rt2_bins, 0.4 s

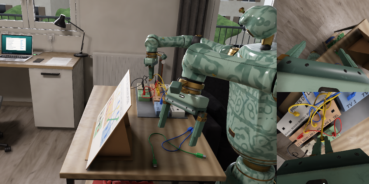R 484 -472 144, -5 4 -100, 41 91 1, 12. L 503 343 237, 20 15 -97, 57 -82 -1, 110. Base. Camera 662 932 582, -7 -93 -36, -100 5 6

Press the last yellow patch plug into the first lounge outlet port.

0 104 94 130 140 153 79 254 128 128 128 128 128 128 0 128 128 128
